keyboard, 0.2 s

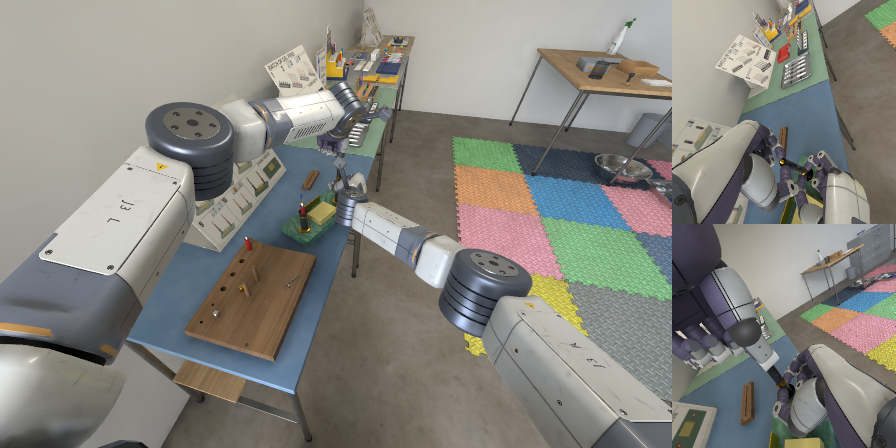R 4 476 681, -56 44 70, 78 0 63, 0, tips 18 35 106, 19 56 108, 7 45 62, -10 43 56, -22 42 51. L 5 407 675, -2 100 0, 20 1 -98, 3, tips 17 -33 107, 18 -60 108, 7 -43 74, -10 -40 66, -22 -39 60. Head 12 44. Camera 1347, 0 69 72, 100 0 0

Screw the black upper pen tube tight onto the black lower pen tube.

R> x1 L> i1 q15 thumb 0 5 0 index 0 3 0
